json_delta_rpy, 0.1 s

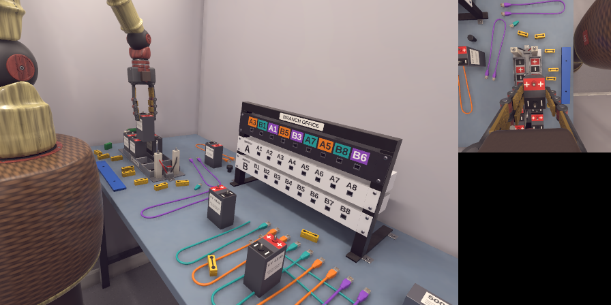R 463 146 217, -1 -12 -99, -99 17 -1, 46. Base. Camera -89 -748 440, 73 60 -33, 65 -75 9

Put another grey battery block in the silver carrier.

{"arm": {"position": {"x": 0.0, "y": 0.6, "z": -14.6}, "grip": 0.25}}
